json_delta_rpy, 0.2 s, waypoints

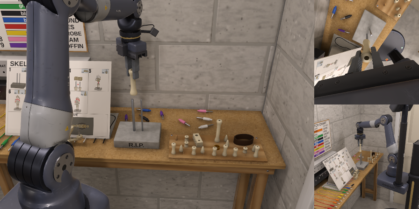R 508 -35 272, 0 0 -100, -52 -86 0, 25. Base. Camera -329 -404 674, 82 28 -50, 31 -95 -1

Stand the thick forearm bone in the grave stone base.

{"arm": {"position": {"x": -5.8, "y": 3.6, "z": -9.2}, "grip": 0.00}, "base": {"forward": 0.1, "left": 0.3, "turn_left": 0.0}}
